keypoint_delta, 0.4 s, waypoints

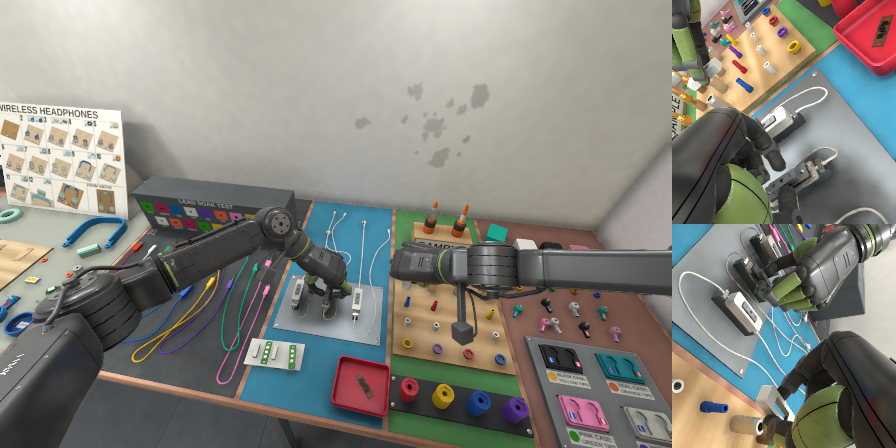R 153 496 379, 16 87 48, -95 -1 32, 6, tips 16 31 124, 16 60 125, 7 45 62, -10 43 56, -22 41 50. L -17 561 377, 3 100 0, -98 3 19, 7, tips 18 -31 107, 18 -62 108, 7 -44 74, -10 -41 66, -21 -39 59. Base. Camera 585, 0 67 74, 100 0 0

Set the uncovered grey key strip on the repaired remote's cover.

R500500500494500502506500498t501508498i501491497m500500500r500500500l500500500 L500500501506500498493501501t500495500i501508500m500500500r500500499l501500500 B500500500
